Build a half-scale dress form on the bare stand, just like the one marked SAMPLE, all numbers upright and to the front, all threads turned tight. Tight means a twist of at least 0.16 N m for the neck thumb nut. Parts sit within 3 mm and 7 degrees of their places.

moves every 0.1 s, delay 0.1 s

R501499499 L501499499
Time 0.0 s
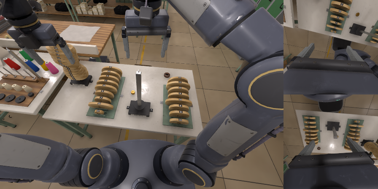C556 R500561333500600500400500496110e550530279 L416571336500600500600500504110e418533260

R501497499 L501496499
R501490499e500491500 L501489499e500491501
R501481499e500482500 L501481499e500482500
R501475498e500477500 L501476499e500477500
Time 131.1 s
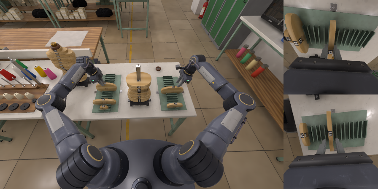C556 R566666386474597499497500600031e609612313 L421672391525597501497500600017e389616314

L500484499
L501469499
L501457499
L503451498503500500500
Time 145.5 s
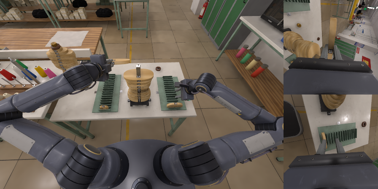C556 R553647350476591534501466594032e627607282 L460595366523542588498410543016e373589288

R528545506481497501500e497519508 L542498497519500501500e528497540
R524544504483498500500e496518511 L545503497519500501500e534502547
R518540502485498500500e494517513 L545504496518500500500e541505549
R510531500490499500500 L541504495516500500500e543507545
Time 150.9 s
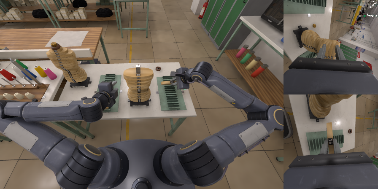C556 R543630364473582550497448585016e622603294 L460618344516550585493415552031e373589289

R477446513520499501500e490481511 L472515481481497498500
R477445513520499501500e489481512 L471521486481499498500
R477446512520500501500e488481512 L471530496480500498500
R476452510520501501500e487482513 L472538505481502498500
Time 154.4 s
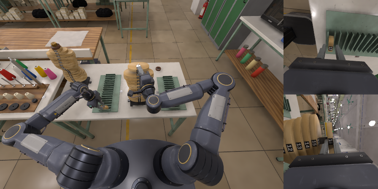C556 R494608366471500596500400500016e586598330 L424684348526596501496500600031e368624280

R501510499 L502505499
L501502499
hold
hold
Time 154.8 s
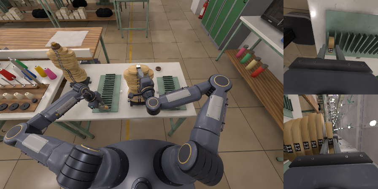C556 R494611366471500596500400500016e585601331 L425686348526596501497500600031e368626280

R501499499500500500510 L501499500500500500469
R501500499500500500506
hold
hold
hold
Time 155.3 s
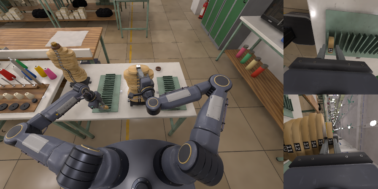C556 R494611366471500596500400500022e585601331 L425686348526596501497500600031e368626280

hold
hold
hold
R502499495 L500493499
R504499491 L501484499e499495500
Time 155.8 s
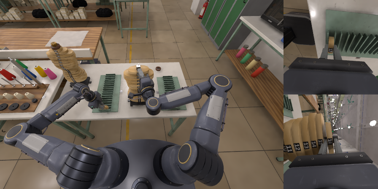C556 R494611366471500596500400500022e585601331 L425686348526596501497500600016e368626280

R510499487 L502470500502500500500e499489501
R517499486500500500509 L505460502504500500500e498482501
R530498489 L512452507509500501500e498478502
R542497495 L519449511514500501500e499478503
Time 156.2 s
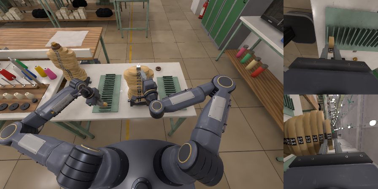C556 R499611362471500596500400500022e588601329 L426673349526596506496495600016e368621280

R548497500 L523449513517500501500e499480502
R549498500 L524449515519500500500e500482504
R550497501 L524448516520500500500e502481505
R550498501 L524450515520500501500e503481507
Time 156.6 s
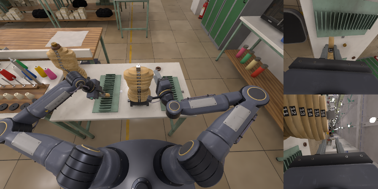C556 R518611362471500596500400500031e609598311 L435651355525592529496470595016e367612282

R551496501 L524447516520500501500e505479510
R550497500 L524448515519500501500e506481512
R550497501 L524447516520500500500e507481512
R548498501 L524447515521500501500e508480512
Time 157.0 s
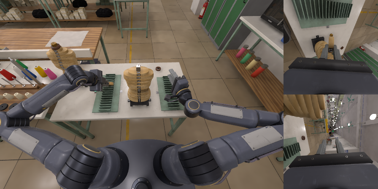C556 R539610363471501596500400501031e626594282 L445630362523581554497445583016e369604285

R538498500 L524446515521500501500e510478513
R526499499 L524447514520500501500e511479514
R513499500 L524447514520501500500e513479514
R505499500 L524448513520500500500e513480514
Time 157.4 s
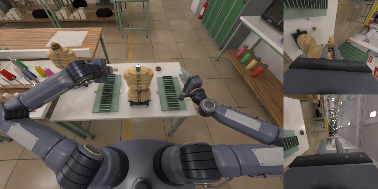C556 R553609363471501596500400501031e630595259 L455607368522562575498423564016e373594291

L526460508520500501500e514485516
L531473503520500501500e516491520
L535489498520500500500e517498523
L538500494520500500500e522502529
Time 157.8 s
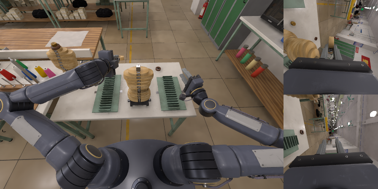C556 R553609363471500596500400500031e630596258 L467593372522539590499408540016e379588298

L539505491520500500500e527506534
L539505490520500500500e531508537
L537505490518500500500e535511537
L531504491514500500500
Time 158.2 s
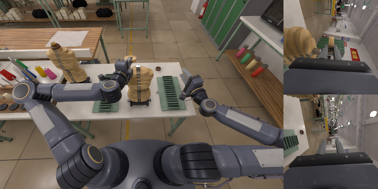C556 R553609363471500596500400500031e630596258 L483595368522512597499401512016e390589312

L521503493509500500500
L512501495505500500500
L504500497
L501499498501501500500
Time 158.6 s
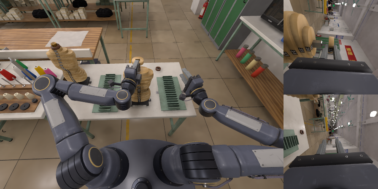C556 R553609363471500596500400500031e630596258 L492596366522500598499400501016e401592321

hold
hold
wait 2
R498499499 L498500499
R497499499
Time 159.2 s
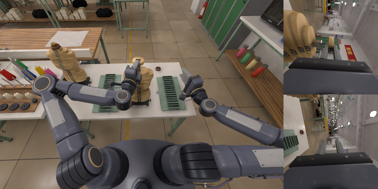C556 R553609363471500596500400500031e630596258 L492596366523500597500400500016e401592321

hold
hold
hold
L499503500
L499507500500501500500
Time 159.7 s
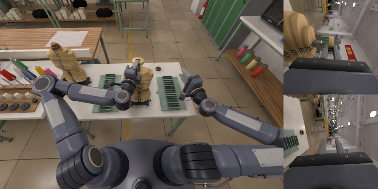C556 R553609363471500596500400500031e630596259 L491597366523500597500400500016e401592321

L499512500500502500500
L499515499
L499516499500501500500
L499515499
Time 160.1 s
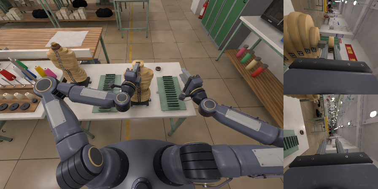C556 R553609363471500596500400500031e630596259 L491602367525500597500400500016e400595321

L499513499e499512502
L499509499500500500510
L499505499500500500506
hold
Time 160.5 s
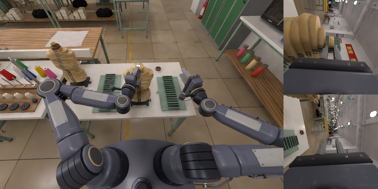C556 R553609363471500596500400500031e630595259 L491607367525500597500400500016e400599322

hold
hold
hold
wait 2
L499500494
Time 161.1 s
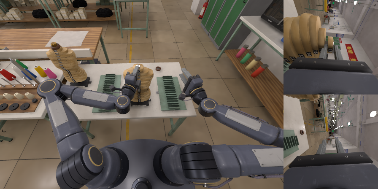C556 R553609363471500596500400500031e630595259 L491607367525500597500400500022e400600322

L496500490
L487499486
R499499498 L475499484500500500509
L460498487e459499465
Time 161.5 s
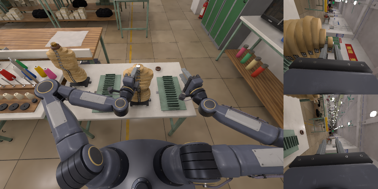C556 R553609363471500596500400500031e629595258 L488607363525500597500400500022e398599320

L449497493
L443497497
L442497497e448495420
L442496497e457499414
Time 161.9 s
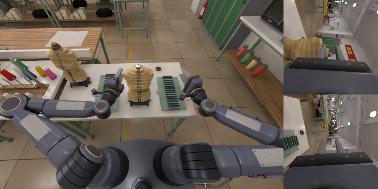C556 R553609363471500596500400500031e630596259 L467607360525500597500400500031e378598300

L441496497e468500411
L441497497e479502413
L446498497e489506424
L457498498
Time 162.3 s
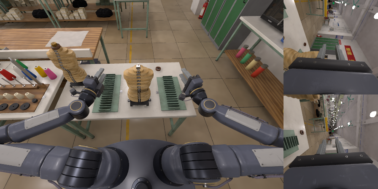C556 R553609363471500596500400500031e630596259 L443605359525500597500400500031e364597264

L469498498
L485499499
hold
hold
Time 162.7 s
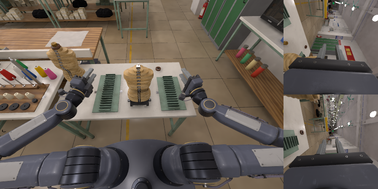C556 R553609363471500596500400500031e630596259 L432605359525500597500400500031e363599246

L500499499
B501500500
B508500500
B522500500
B538500500
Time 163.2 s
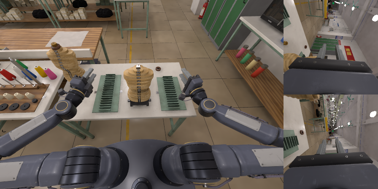C556 R553609364471500596500400500031e630596260 L432605359525500597500400500031e363599247

B551500500
B557500500
B559500500
B553500500
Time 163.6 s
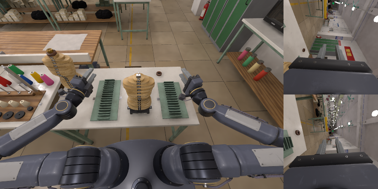C556 R553609363471500596500400500031e630596259 L432605359525500597500400500031e363599247

B545500500
B531500500
B517500500
hold
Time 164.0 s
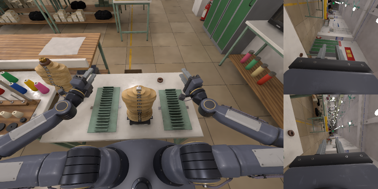C556 R553609363471501596500400501031e630596258 L432605358525500597500400500031e363599245

hold
hold
hold
hold
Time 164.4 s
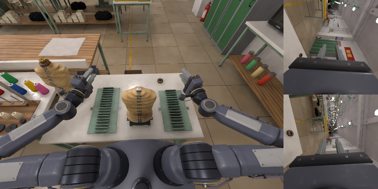C556 R553609363471500596500400500031e630596259 L432605359525500597500400500031e363599246

hold
hold
R503502505497502500540
R507506513494504500540
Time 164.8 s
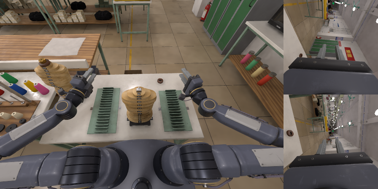C556 R553609364471501596500400501031e630596259 L432605359525500597500400500031e363599246

R511511522489507500540
R514515528485509500539
R517516532483510500500
R517516532483510500500
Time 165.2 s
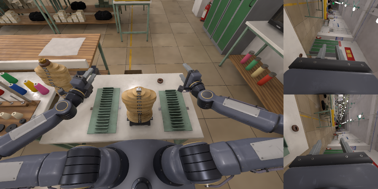C556 R558614374481517597501402518071e626583266 L432605359525500597500400500031e363599246

R518516532482511499500
R517516531483511499500
R517516531483511500500e468469530
R515517529483510501500e472479530
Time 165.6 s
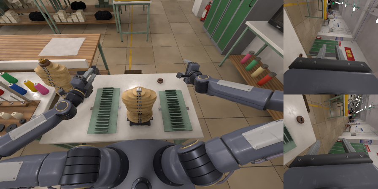C556 R565622388496541591505409541074e614565278 L432605359525500597500400500031e363599246

R507520525484510504500
R498525522485510507500
R490531518485510509500
R485533516486510510500
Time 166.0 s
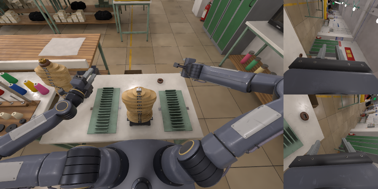C556 R567631399505560580518421559074e604561292 L432605359525500597500400500031e363599246

R482535515487510511500e493527536
R482535515487510512500
R483533515487510512500
R482533516487510511500
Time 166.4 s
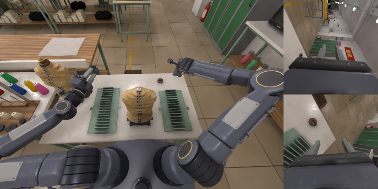C556 R560645406504576565539439569074e601571307 L432605359525500597500400500031e363599246

R482533516487509511500
R482533515487509512500
R483532515487510511500
R482532515487510511500
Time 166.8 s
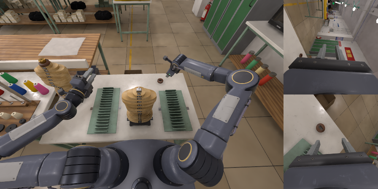C556 R552660413498587549557461572074e595584320 L432605359525500597500400500031e363599246

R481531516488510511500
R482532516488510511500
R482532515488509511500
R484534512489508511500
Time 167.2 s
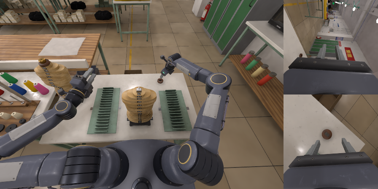C556 R544674420490594532572485568074e585599330 L432605359525500597500400500031e363599246

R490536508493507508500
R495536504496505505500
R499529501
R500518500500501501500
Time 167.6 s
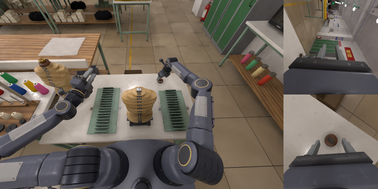C556 R540689423482596523578500562074e574614336 L432605359525500597500400500031e363599245

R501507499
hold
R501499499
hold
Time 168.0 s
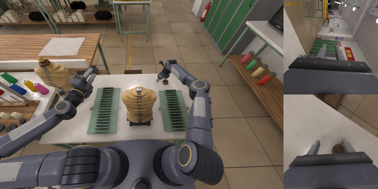C556 R540692423482595524579500562074e573617336 L432605359525500597500400500031e363599246

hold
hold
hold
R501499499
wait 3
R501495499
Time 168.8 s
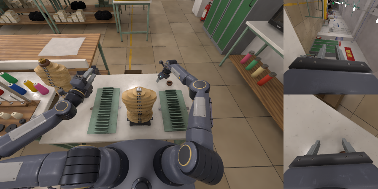C556 R540692423482595524579500562074e573617336 L432605359525500597500400500031e363599246

R504492498
R512491495498503499500
R522492492496505498500
R533495488494507496500
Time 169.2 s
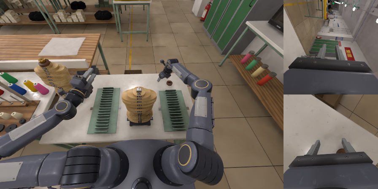C556 R543690422483596522580500560074e575615336 L432605359525500597500400500031e363599246

R540499486493509495500
R537503487493509496500
R528506489495507497500
R516508493497504498500
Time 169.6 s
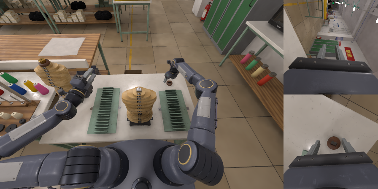C556 R558690417491598515587501550074e579613334 L432605359525500597500400500031e363599246

R507507497
hold
R500501499
hold
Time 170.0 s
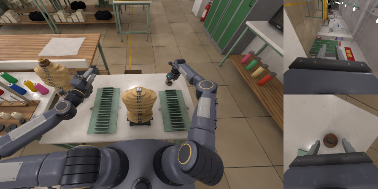C556 R561693416493599513588500548074e580615334 L432605359525500597500400500031e363599246

hold
R500501498
R500504498
R500507498
R500509499
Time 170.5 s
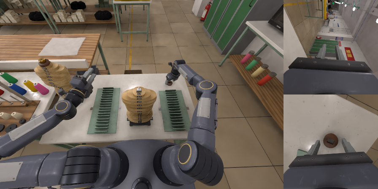C556 R561694416493599513588500548074e580615334 L432605359525500597500400500031e363599246

R501507499
R501505499
hold
hold
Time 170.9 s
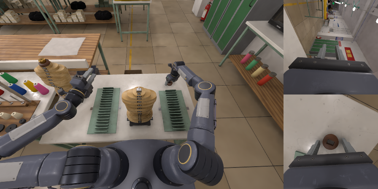C556 R561697416493599513588500548074e579617334 L432605359525500597500400500031e363599246

hold
R500499499500500500460
R500499499500500500460
R500499499500500500460
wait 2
R500499499500500500460
